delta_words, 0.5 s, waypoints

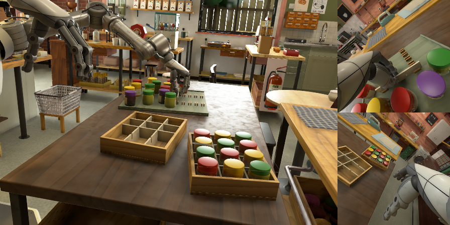R -212 111 563, 0 100 0, 98 0 -20, 104, tips 9 -10 133, 25 112 135, 6 113 135, -11 113 131. L 64 323 1260, -2 100 0, -100 -2 7, 0, tips 17 -43 134, 25 -58 135, 7 -58 135, -11 -44 69. Base. Camera 365, 2 32 95, 100 -6 0

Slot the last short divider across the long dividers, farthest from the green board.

R right 0 tipaway 0t500500500i500500500r500500500 L up 50 near 1 cw 2t502478491i498510496m499511495r500499494 B500500500
